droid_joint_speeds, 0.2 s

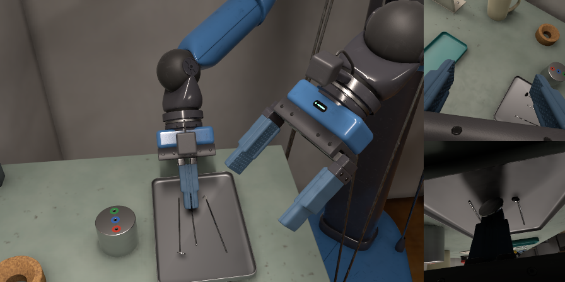R joints -3 1 80 35 -53 -58, 528 -89 874, 45 48 -75, -73 69 0, 1. L joints -9 4 108 9 -63 169, 608 96 1079, 72 -26 -64, -34 -94 0, 94. Torso joints 830. Camera 940 287 1453, -61 -49 -63, -63 78 0

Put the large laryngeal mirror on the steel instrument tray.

[0.00, 0.00, 0.00, 0.00, 0.00, 0.00, 0.88, 0.00, 0.00, 0.00, 0.00, 0.00, 0.00, 0.00, 0.000]
